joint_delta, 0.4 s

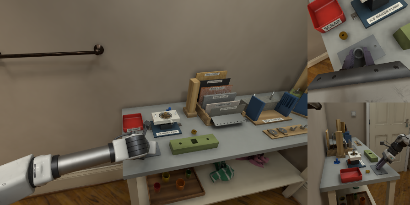R joints -46 96 95 139 127 65 -71, 655 -199 825, 54 -34 -77, -53 -85 1, 28. Torso joints 529. Camera 249 -40 1341, 75 -38 -54, -45 -89 0

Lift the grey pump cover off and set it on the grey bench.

R501499503500502500499517
